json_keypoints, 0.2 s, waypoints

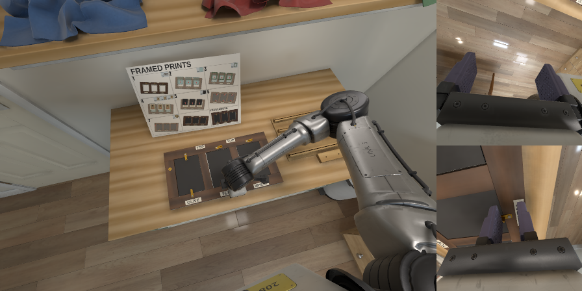R 312 -114 871, 0 0 -100, -99 12 0, 26. L 220 380 1282, 0 0 -100, 0 -100 0, 94. Base. Head -20 66. Camera 216 -20 1522, 38 -14 -91, -34 -94 0
{"right": {"points": [311.4, -113.8, 991.1, 334.6, -116.3, 871.1, 288.8, -111.0, 871.0]}, "left": {"points": [220.0, 379.9, 1402.1, 220.0, 323.0, 1282.1, 219.9, 437.0, 1282.2]}, "base": [0.0, 0.0, 0.000], "head": [-0.348, 1.151]}

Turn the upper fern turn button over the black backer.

{"right": {"points": [311.8, -115.3, 995.1, 334.9, -117.7, 875.1, 289.1, -112.4, 875.1]}, "left": {"points": [219.8, 380.3, 1401.7, 219.8, 323.3, 1281.7, 219.7, 437.3, 1281.7]}}
